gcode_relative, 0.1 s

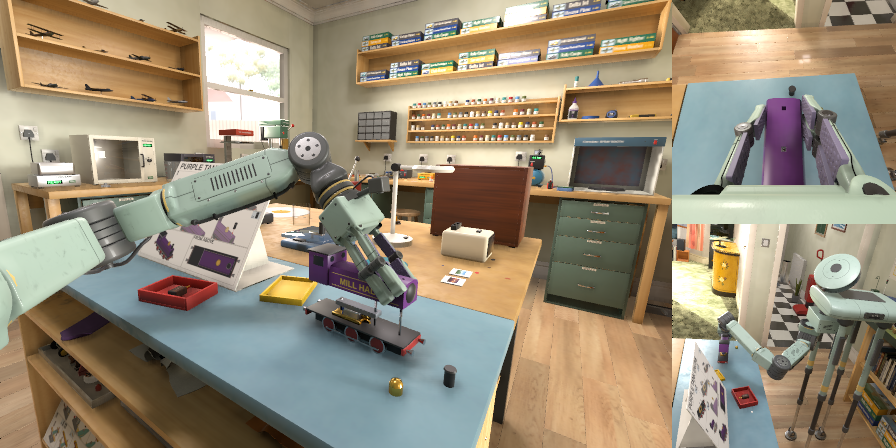R 693 -126 114, -5 -71 -70, -100 7 0, 43. Base. Camera 258 -315 294, 80 56 -20, 57 -82 2

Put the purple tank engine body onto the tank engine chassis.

G91 G1 X-0.4 Y0.3 Z-2.2 A0.0 B0.0 C0.0 S34.5
